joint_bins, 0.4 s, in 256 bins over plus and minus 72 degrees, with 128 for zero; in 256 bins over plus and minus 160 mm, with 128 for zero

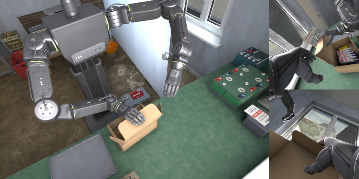R joints 59 25 -103 99 -50 -77 118, 563 12 968, 86 25 -45, 46 1 89, 58, tips 12 4 104, 18 74 105, 4 75 105, -11 75 102, -23 75 92. L joints 103 59 -116 99 128 -33 -44, 542 195 1022, 8 -17 -98, -48 85 -19, 50, tips 13 -8 104, 18 -71 105, 3 -71 105, -10 -71 102, -23 -73 92. Torso joints 766. Base. Camera 871 -189 1616, -56 34 -75, 59 81 -8

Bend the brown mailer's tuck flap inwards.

123 127 131 123 120 129 129 183 128 128 128 128 128 128 128 128 128 128 128 128 129 127 128 128 128 128 128 128 128 128 157 128 128 128 128 128 128 128 128 128 128 128 128 128 128 128 128 128 128 128
